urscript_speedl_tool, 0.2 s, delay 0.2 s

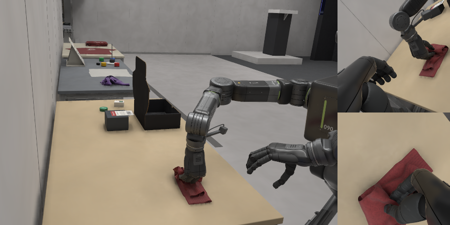R 109 553 995, -25 75 62, 28 67 -69, 2, tips 18 37 125, 18 55 127, 4 52 127, -13 49 122, -28 51 110. L 284 407 748, -35 92 19, 82 40 -42, 60, tips 15 -9 124, 21 -85 126, 4 -84 125, -12 -85 121, -27 -86 110. Base. Camera 594, 2 31 95, 100 -5 0

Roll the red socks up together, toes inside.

speedl(in_tool([-0.002, 0.000, -0.022, 0.00, 0.00, 0.00]), a=5) # right
rq_move(95) # right
set_thumb([-0.001, -0.035, 0.000]) # right
set_index([0.000, 0.016, 0.000]) # right
set_middle([-0.001, 0.010, -0.007]) # right
set_ring([0.003, 0.006, -0.003]) # right
set_little([0.002, 0.012, -0.002]) # right
speedl(in_tool([0.000, 0.000, 0.000, 0.00, 0.00, 0.00]), a=5) # left
rq_move(96) # left
set_thumb([0.000, 0.000, 0.000]) # left
set_index([0.000, 0.000, 0.000]) # left
set_middle([0.000, 0.000, 0.000]) # left
set_ring([0.000, 0.000, 0.000]) # left
set_little([0.000, 0.000, 0.000]) # left
set_base([0.000, 0.000, 0.00])
